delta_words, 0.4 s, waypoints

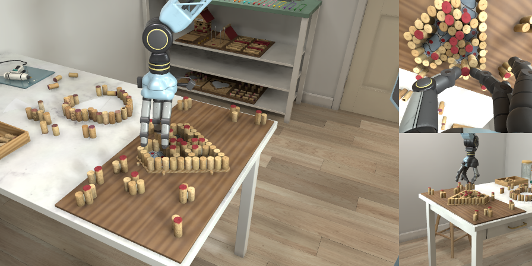R -105 581 945, -1 100 -2, -11 -3 -99, 16, tips 0 -21 176, 30 95 176, 0 19 178, -30 95 177. Camera 722, 1 54 84, 100 -2 0

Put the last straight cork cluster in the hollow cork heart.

R left 1 down 8 away 1 tipaway 0 close 14t500506498i500500500m500493497r500500499
